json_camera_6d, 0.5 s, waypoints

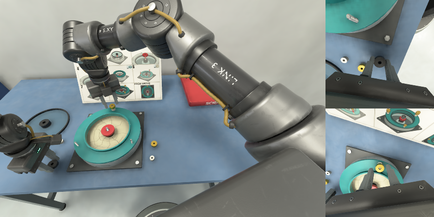R -225 -23 598, 0 67 74, 84 -40 36, 36. L -393 196 488, 0 67 74, 4 74 -67, 30. Base. Camera 526, 0 -67 -74
{"right": {"position": [-0.225, -0.023, 0.598], "rotation": [-0.535, -0.624, 0.569, 0.845, -0.398, 0.357], "gripper": 0.036}, "left": {"position": [-0.393, 0.196, 0.488], "rotation": [0.999, -0.029, 0.023, 0.037, 0.742, -0.670], "gripper": 0.030}, "base": [0.000, 0.000, 0.000]}

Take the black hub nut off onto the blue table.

{"right": {"position": [-0.226, -0.014, 0.610], "rotation": [-0.535, -0.628, 0.564, 0.845, -0.399, 0.357], "gripper": 0.036}, "left": {"position": [-0.392, 0.207, 0.500], "rotation": [0.999, -0.030, 0.024, 0.038, 0.743, -0.668], "gripper": 0.000}, "base": [0.000, 0.000, 0.000]}
